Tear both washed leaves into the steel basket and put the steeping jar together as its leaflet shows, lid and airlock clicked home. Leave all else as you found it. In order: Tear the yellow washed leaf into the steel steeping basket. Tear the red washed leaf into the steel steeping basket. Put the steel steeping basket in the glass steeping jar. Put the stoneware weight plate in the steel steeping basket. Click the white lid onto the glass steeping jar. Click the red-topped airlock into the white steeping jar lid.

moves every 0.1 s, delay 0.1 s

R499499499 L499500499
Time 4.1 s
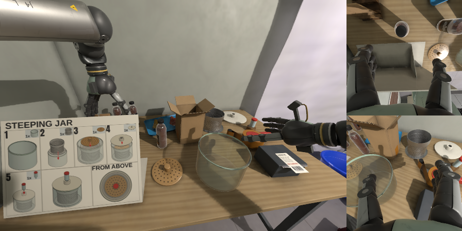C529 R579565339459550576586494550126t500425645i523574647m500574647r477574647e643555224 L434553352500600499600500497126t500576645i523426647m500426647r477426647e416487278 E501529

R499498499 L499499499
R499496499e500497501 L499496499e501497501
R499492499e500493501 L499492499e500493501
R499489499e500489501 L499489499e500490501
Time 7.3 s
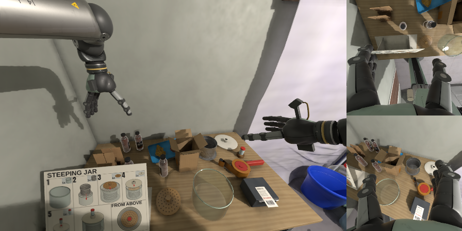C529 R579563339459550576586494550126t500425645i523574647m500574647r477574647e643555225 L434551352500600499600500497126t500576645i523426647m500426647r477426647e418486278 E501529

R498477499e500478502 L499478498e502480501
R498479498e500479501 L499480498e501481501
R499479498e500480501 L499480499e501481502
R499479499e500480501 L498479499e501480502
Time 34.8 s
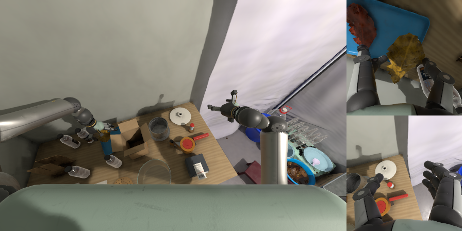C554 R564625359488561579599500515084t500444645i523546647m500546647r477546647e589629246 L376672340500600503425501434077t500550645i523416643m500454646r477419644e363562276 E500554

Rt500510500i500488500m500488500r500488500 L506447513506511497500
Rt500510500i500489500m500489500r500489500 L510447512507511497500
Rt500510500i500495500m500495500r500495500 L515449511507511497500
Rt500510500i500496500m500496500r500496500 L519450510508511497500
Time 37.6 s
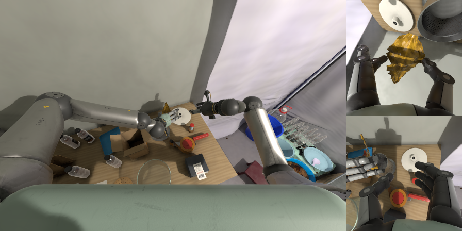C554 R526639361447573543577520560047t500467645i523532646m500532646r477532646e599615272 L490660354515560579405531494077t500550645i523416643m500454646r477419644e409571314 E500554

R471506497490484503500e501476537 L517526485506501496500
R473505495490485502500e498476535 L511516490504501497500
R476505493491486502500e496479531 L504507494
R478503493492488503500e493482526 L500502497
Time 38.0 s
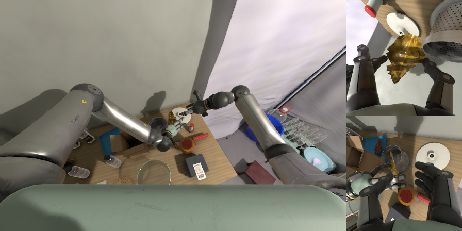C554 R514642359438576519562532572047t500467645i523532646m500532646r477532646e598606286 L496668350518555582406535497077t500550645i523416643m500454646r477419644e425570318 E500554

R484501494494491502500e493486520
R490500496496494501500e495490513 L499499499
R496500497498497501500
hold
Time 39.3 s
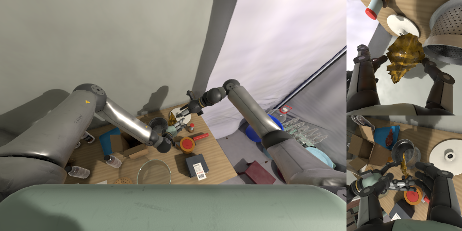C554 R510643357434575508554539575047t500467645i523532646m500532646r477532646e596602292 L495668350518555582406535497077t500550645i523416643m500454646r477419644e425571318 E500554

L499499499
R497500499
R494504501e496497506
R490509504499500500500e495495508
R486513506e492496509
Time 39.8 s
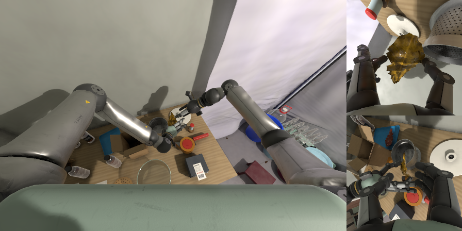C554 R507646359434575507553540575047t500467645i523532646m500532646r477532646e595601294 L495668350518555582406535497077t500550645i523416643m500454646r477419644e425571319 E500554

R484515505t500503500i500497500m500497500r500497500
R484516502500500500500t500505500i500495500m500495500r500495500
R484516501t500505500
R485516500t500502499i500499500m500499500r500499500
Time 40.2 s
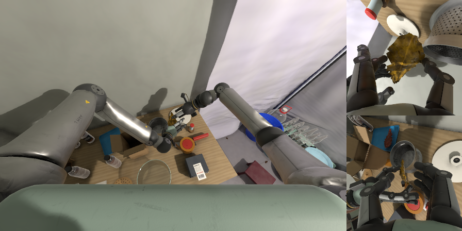C554 R501653360434575507553540575040t500470645i523528646m500528646r477528646e590602295 L495668350518555582406535497077t500550645i523416643m500454646r477419644e425571318 E500554

R486514500t500508498i500496500m500496500r500497500
R489511499t500501500i500501500m500501500r500501500
R492507499t500506499i500497500m500497500r500497500
Rt500499501i500500501m500500501r500499500
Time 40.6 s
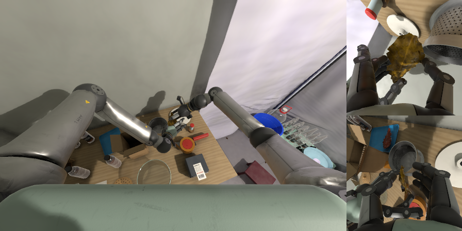C554 R496658360434575507553540575035t500474644i523527646m500527646r477527646e586604296 L495668350518555582406535497077t500550645i523416643m500454646r477419644e426571318 E500554

R499500499i500499500m500499500
Rt500499501i500499500m500499500
Rt500504501i500496500m500496500r500496501
R500499499t500505500i500495500m500495500r500496500
Rt500505500i500495500m500495500r500495500
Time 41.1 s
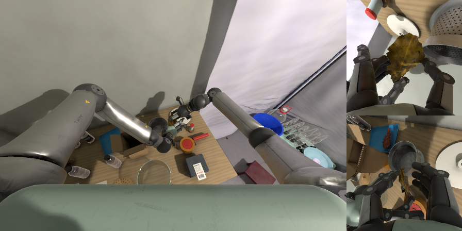C554 R496658361434575507553540575028t500477645i523522647m500522647r477523647e586604296 L495668350518555582406535497077t500550645i523416643m500454646r477419644e425571318 E500554

Rt500506500i500495500m500495500r500495500
Rt500505500i500495500m500495500r500495500
Rt500505500i500495500m500495500r500495500
Rt500505500i500495500m500495500r500495500
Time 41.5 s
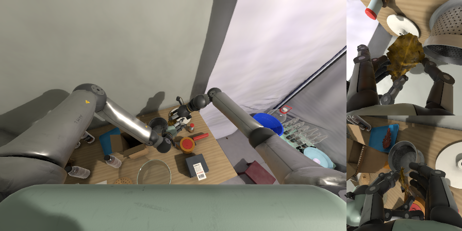C554 R496658361434575507553540575018t500481645i523517647m500517647r477518647e586604296 L495668350518555582406535497077t500550645i523416643m500454646r477419644e425571318 E500554

Rt500505500i500495500m500495500r500495500
Rt500505500i500495500m500495500r500495500
Rt500505500i500495500m500495500r500495500
Rt500505500i500495500m500495500r500495500
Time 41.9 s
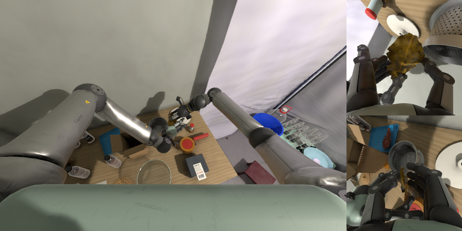C554 R496658361434575507553540575006t500487645i523511647m500511647r477512647e586604296 L495668350518555582406535497077t500550645i523416643m500454646r477419644e425571318 E500554

Rt500505500i500495500m500495500r500495500
Rt500505500i500495500m500495500r500495500
Rt500501500i500499500m500495500r500495500
Rt500506497i500497498m500497498r500498498
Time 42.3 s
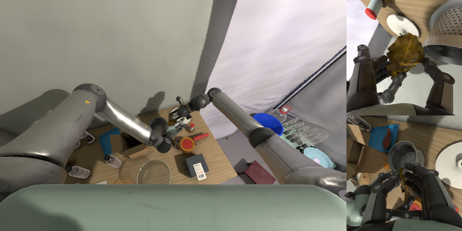C554 R496658361434575507553540575000t500489646i523509647m500507647r477507647e586604296 L495668350518555582406535497077t500550645i523416643m500454646r477419644e425571318 E500554

Rt500513493i500493496m500495497r500495497
Rt500519489i500490495m500492495r500492495
Rt500518490
Rm500491496
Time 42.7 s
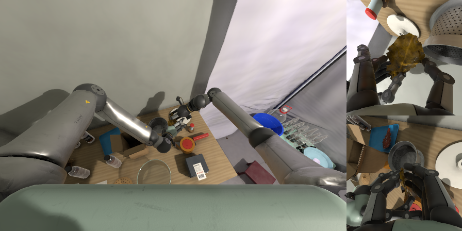C554 R496658361434575507553540575000t500492644i523507646m500507646r477507646e586604296 L495668350518555582406535497077t500549645i523416643m500454646r477419644e426571318 E500554

Rm500490496r500492497
hold
Rt500517491i500491496r500491496
Rm500489495
Rt500518491
hold
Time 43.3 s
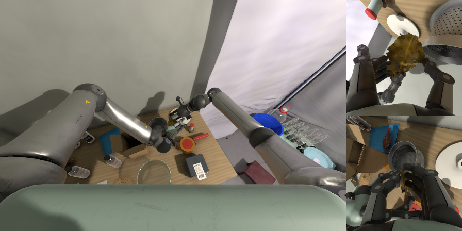C554 R496658361434575507553540575000t500493644i523506646m500507646r477507646e586604296 L495668350518555582406535497077t500549645i523416643m500454646r477419644e426570318 E500554

R501498499
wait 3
Lt500490500i500497498m500516499
Lt500499500i500499500m500502500
Lt500501500m500499500
hold
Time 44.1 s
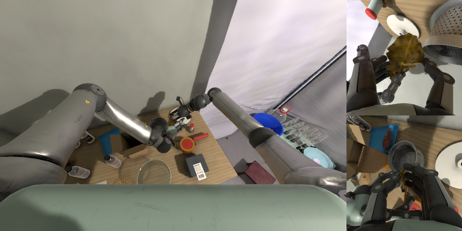C554 R496658361434575507553540575000t500493644i523506646m500507646r477507646e586604296 L495668350518555582406535497081t500550645i523416643m500452646r477419644e426570318 E500554

Lt500501500m500501500
Lt500502500i500501501m500500501
Lt500505500i500497498m500496500r500496498
Lt500507500i500490493m500494500r500488493
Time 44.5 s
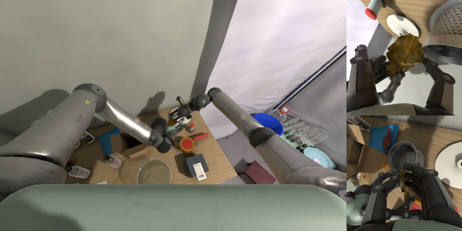C554 R496658361434575507553540575000t500493644i523506646m500508646r477506646e586604296 L495668350518555582406535497085t500553645i523415643m500450646r477417643e426570318 E500554

R499499498501501500500 L500500499500499501500t500504500i500486490m500496500r500484490
R499499497502503498500 L501500498500496502500t500501500r500487491
R499498496504506495500 L502501498499492504500i500492494r500491493
R499498494506510493500 L503502498499489506500i500496496r500493494
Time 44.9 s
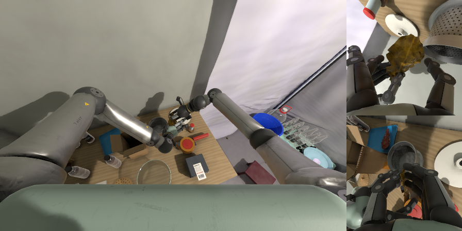C554 R496658360439578514560534572000t500493644i523506646m500508646r477506646e587605294 L496669349509556582405530489091t500555645i523403634m500447646r477402633e422577316 E500554

R499498494506510493500 L501501498499490506500i500496496r500496496
R499497496 L500500498i500495495r500497497e496522489
L499500499500498501500i500495496r500496497e497511494
Lr500496496e499507496
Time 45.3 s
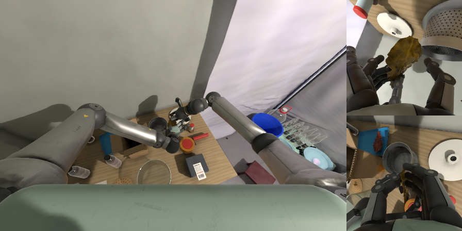C554 R496657359444580522566528569000t500493644i523506646m500508646r477506646e589607292 L496670349500558582405526481091t500555645i523397629m500447646r477400631e420588311 E500554

Le499507496
L500499499e499507496
Le500508496
R499499497502503498500t500516491i500492497m500487494 L501500498500497501500t500497500m500504500
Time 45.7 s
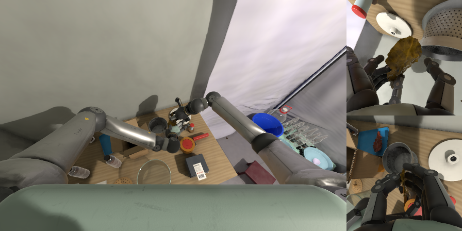C554 R496657359443580522566528569000t500493644i523506646m500508646r477506646e589607291 L496669349500558582405526481091t500555645i523397629m500447646r477398629e420591309 E500554

R499499496505508494500e495510491 L502501498500492504500t500493500m500507500
R498498494507511492500e490517486 L503502498499488507500t500490500m500510500
R497498494508512492500e487519485 L504503498498487508500t500490500m500511500
R497498494508512491500e485518485 L504503498498486508500t500492500m500512500
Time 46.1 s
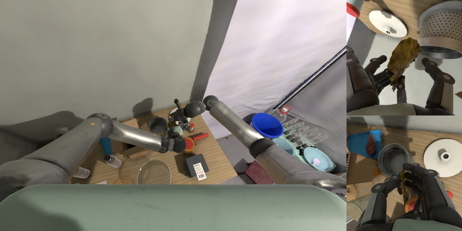C554 R496657358458582539579513559000t500493644i523506646m500507646r477506646e586613286 L497671349479558578408516464071t500546645i523397629m500458646r477397629e426599305 E500554

R497498494508512491500e483517485 L503502498499486507500t500494500m500512500
R496498495508513491500e484516486 L503502498499486507500t500495500m500512500
R496499495508513491500e487512489 L503503499498487507500t500494500m500505500
R495499495508512491500e494505496 L503503498498487507500t500491500m500505500
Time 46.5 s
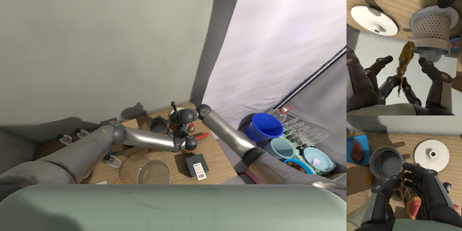C554 R495657357474581552589498546000t500493644i523505646m500507646r477506645e579620280 L498672349460557572415506448055t500541645i523397629m500469647r477397629e438606301 E500554

R495499494508512491500e500496507 L503503498498486508500t500489500m500503500
R496500495508511492500e502489516 L503502498499488507500t500498499m500505499r500500501
R498500497506508493500e501487518 L502502499499491505500t500492498i500503502m500516496r500503503
R498500497504505496500 L501501499499494503500t500498500i500501500m500501500r500500501
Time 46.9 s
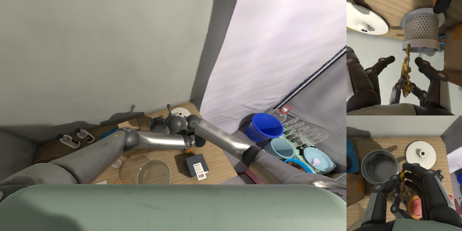C554 R494657355493577563594483531000t500493644i523505646m500507646r477506645e579617285 L499674349443554562425496434041t500534645i523398630m500475645r477398629e451609297 E500554

Lt500497500m500502500
Lt500498501i500498498m500493502
hold
Lt500498500m500501501
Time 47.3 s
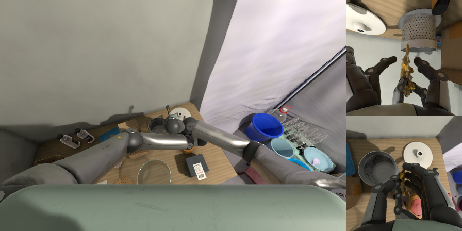C554 R494657355495576564594482529000t500493644i523505646m500507646r477506645e580616287 L499674348441554560427495432039t500530645i523398629m500474646r477399631e452609296 E500554

Lt500495500
Lt500498500m500503500
Lt500490498i500501502m500512496r500501500
Lt500498500i500500501m500501500r500498498
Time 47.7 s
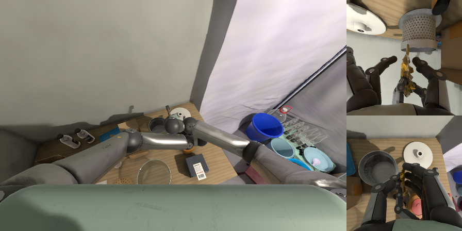C554 R494657355495576564594482529000t500493644i523505646m500507646r477506645e580616286 L499674348441554560427495432026t500525644i523397629m500481645r477401632e452609296 E500554

Lt500496499i500501501m500506499r500498498
Lt500491498i500505504m500512497r500499499
Lt500498501i500500499m500501501r500496497
Lt500497501m500501502
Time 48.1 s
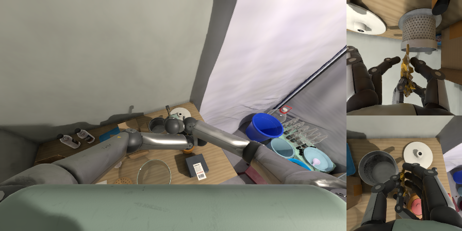C554 R494657355495576564594482529000t500493644i523505646m500507646r477506645e580616287 L499674348441554560427495432014t500520644i523404634m500488644r477402633e452609296 E500554

Lt500498501m500499502
Lt500496501m500503501
Lt500495500m500505500
Lt500495500i500495496m500504500
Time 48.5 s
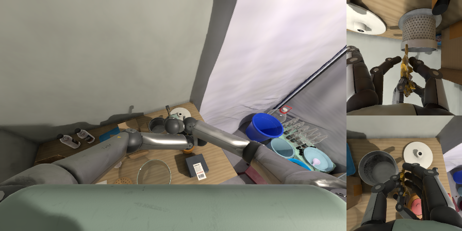C554 R494657355495576564594482529000t500493644i523505646m500507646r477506645e580616287 L499674348441554560427495432011t500517645i523402633m500488647r477399631e452609296 E500554

Lt500497500m500505500
Lt500501500m500505500
Lt500501500m500505500
Lt500498499m500502499
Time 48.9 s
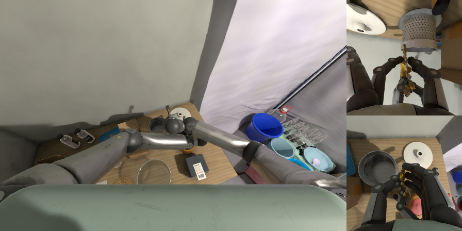C554 R494657355495576564594482529000t500493644i523505646m500507646r477506645e580616287 L499674348441554560427495432006t500517645i523399630m500493647r477399631e452609296 E500554

Lt500489496i500501500m500512494r500500499
Lt500482492i500504503m500521487r500503502
Lt500479490i500507505m500526483r500506505
Li500506505m500524485r500506504
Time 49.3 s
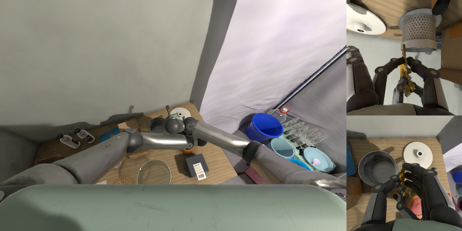C554 R494657355495576564594482529000t500493644i523505646m500507646r477506645e580615287 L499674348441554560427495432000t500512644i523407637m500497644r477406636e452609296 E500554

Li500504503r500504503
Li500502501r500503502
Lr500501501
R499499499500501500500 Li500502501
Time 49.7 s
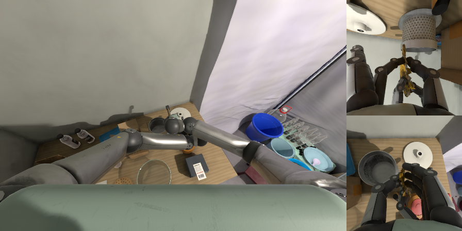C554 R494657355495576564594482529000t500493644i523505646m500507646r477506646e580616287 L499674348441554560427496432000t500512644i523411640m500497644r477411640e452609296 E500554

Li500505503
hold
R499498499 L500500499
R498495500 L500502499i500503502
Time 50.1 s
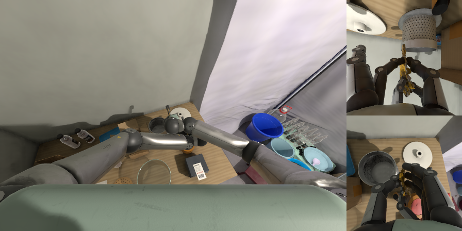C554 R494657355495576564594482529000t500493644i523505646m500507646r477506646e579616287 L499674348441554560427496432000t500512644i523415642m500497644r477411640e452609296 E500554

R498492501 L500503498
R497490502500500500500 L500504497
R498492503 L500502495501500499500i500500499r500501500
R500492506e495506495 L499499491502499498500
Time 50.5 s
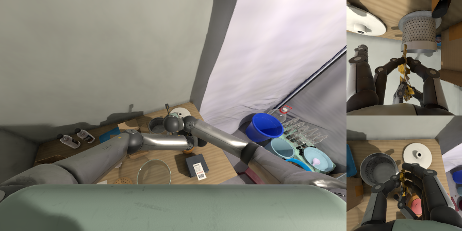C554 R493653357495577564594482529000t500493644i523504645m500507646r477506645e577617285 L500675347441554561427497432000t500511644i523417643m500497644r477412640e453610296 E500554

R503490513e495506494 L497495485504498495500
R506487523 L496492478507497492500i500504502r500504502
R508483530 L495489476509496490500i500506503r500506503
R509483532t500516492i500494498m500486494 L492489479510494488500
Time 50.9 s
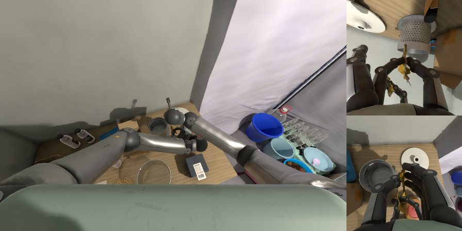C554 R496648366495577564594482529000t500493644i523504645m500507646r477506645e573620284 L498672339445554563430511430000t500511644i523419644m500497644r477415642e448608298 E500554

R508485529 L489489486510493487500r500505503e481496507
R506488521 L487490493510493487500r500505502e479497505
R503493511 L487491500510494487500
R501496504 L486492505510494486500
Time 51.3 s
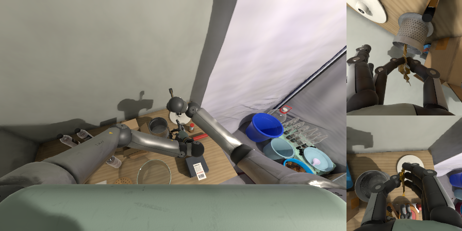C554 R498644376495577564594482529000t500493644i523505646m500507646r477505645e569619285 L494668336449555566442535427000t500511644i523422645m500497644r477421645e440605301 E500554

L485494510509493486500
L483495515509493486500
L482496518508493486500
L481497520507493485500
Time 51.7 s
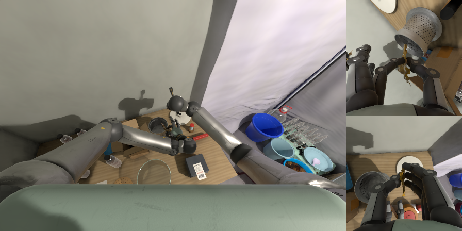C554 R499643376495577564594481529000t500493644i523505646m500507646r477505645e569619285 L486666344455557569462557427000t500511644i523422645m500497644r477422645e431601305 E500554

L480498521506492485500
L480499521505492485500
L481502519504492484500
L481504518503492484500
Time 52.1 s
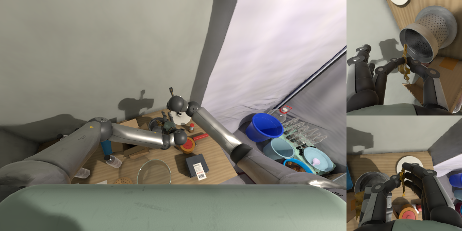C554 R499643376495577564594481529000t500493644i523505646m500507646r477505645e570619285 L477667353460562567486568428000t500511644i523422645m500497644r477422645e421600303 E500554

L481506516501492485500
L483507513500492487500
L486507509500493489500
L490505505499495493500
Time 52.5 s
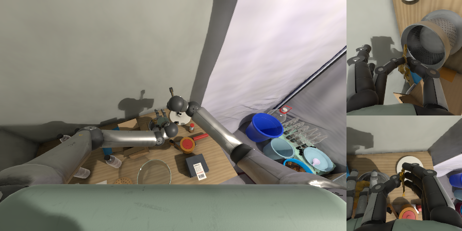C554 R499643376496577564594481529000t500493644i523505646m500507646r477505645e570619285 L471670358465570563507569428000t500511644i523422645m500497644r477422645e413607294 E500554

L495502502499497496500
Ri500494496m500486493r500493497 L498500501
hold
L500499499501500500500
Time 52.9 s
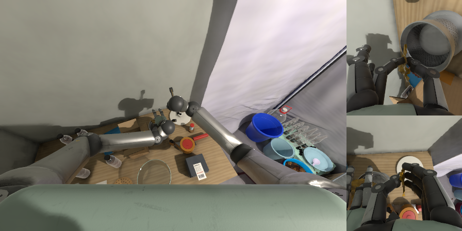C554 R499643376495577564594481529000t500493644i523504645m500507646r477505645e570619285 L470671359465571561510568427000t500511644i523422645m500497644r477422645e412609291 E500554

hold
hold
L501505497
L501511496
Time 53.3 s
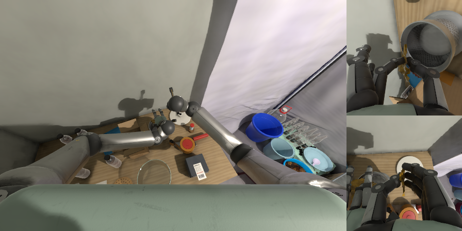C554 R499643376496577564594481529000t500493644i523504645m500507646r477505645e570619285 L470673358465571562510568428000t500511644i523422645m500497644r477422645e412609291 E500554

L500514495
L500512496t500487494m500519490
L500507497t500495498m500507497
L500502498t500501500m500500499
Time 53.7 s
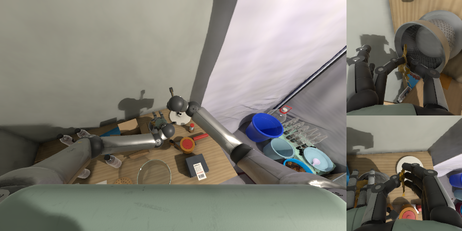C554 R499643376496577564594481529000t500493644i523504645m500507646r477505645e570619285 L470677358465570562510568428000t500512644i523422645m500497645r477422645e413611290 E500554

Lm500500499
Lt500501500m500500499
Lm500499500
Lt500503500m500498500
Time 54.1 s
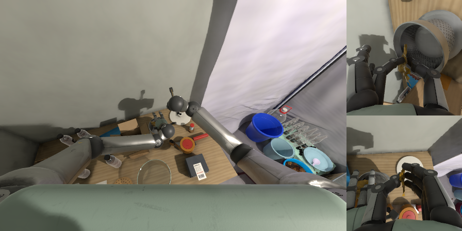C554 R499643376496577564594481529000t500493644i523504645m500507646r477505645e570619285 L470677357465570562510568428002t500514644i523422645m500494644r477422645e413611290 E500554

Lt500508500i500492496m500490501r500492496
Ri500495498 Lt500513500i500486492m500484501r500486493
Lt500513501i500486492m500483502r500486492
Lt500509501i500487491r500487491
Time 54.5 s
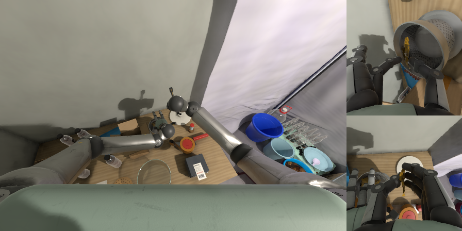C554 R499643376496577564594481529000t500493644i523505645m500507646r477505645e570619285 L470677357465570562510568428028t500525644i523410638m500479646r477409638e413611290 E500554

Lt500504501i500488492r500488491
Lt500501500i500491493
Li500493495r500494495
L500498498t500501500m500498500
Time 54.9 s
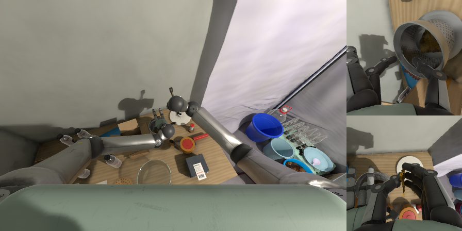C554 R499643376496577564594481529000t500493644i523505645m500507646r477505645e570619285 L470677357465570562510568428034t500527645i523399630m500476646r477399630e413611290 E500554

L500494495501500498500t500505500m500494500
L500487492502500496500t500508500m500491500
L498477486503500493500t500511500m500489500
L497469482504499489500t500509500m500491500
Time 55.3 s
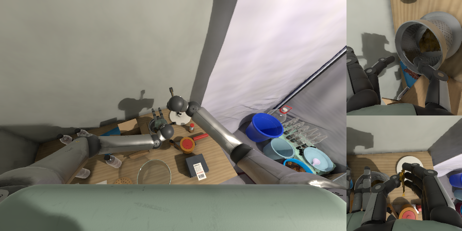C554 R499643376495577564594481529000t500493644i523505645m500507646r477505645e569619285 L469670353471571564516570430051t500535645i523398629m500466647r477398629e408608291 E500554

L494465480505498486500
R499499498 L491464481505497485500
R498502497500501502500 L488464486505496485500
R495505496499502505500 L487466491504495485500
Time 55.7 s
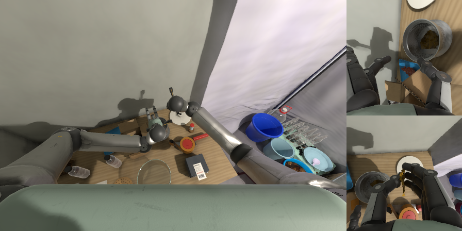C554 R498644375494577564595484528000t500493644i523505645m500507646r477505645e570619285 L465655347484571568535569436059t500539645i523398629m500462647r477398629e395598292 E500554

R491511493497504509500 L485467497503493485500
R487515491497506512500 L482467503502491486500
R485518489496507514500 L476466509502490487500
R484519489495507515500 L472467514502490489500
